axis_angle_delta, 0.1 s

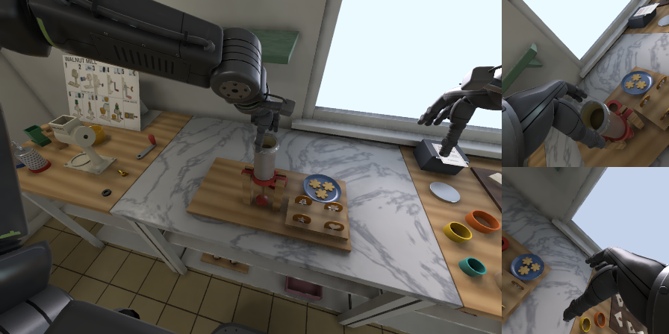R 508 -240 1139, 0 0 -100, 100 0 0, 81, tips 13 -10 103, 18 89 104, 3 90 105, -11 90 102, -24 88 86. L 492 76 1087, -1 -1 -100, -98 20 1, 75, tips 13 4 104, 20 -83 106, 5 -83 105, -8 -34 54, -18 -33 50. Base. Head 14 46. Camera 131 20 1360, 68 17 -72, 25 -97 0

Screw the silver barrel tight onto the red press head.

right position: 0.0 -0.1 0.0; rotation: 0.99 -0.15 0.04 0.1
left position: 0.1 -0.1 -0.3; rotation: 0.01 -0.02 1.00 27.0; gripper: 7.5; thumb: 0.0 0.0 0.0; index: 0.0 0.0 0.0; middle: 0.0 0.1 0.0; ring: 0.0 0.1 0.1; little: 0.0 0.0 0.0
base: 0.0 0.0 0.0
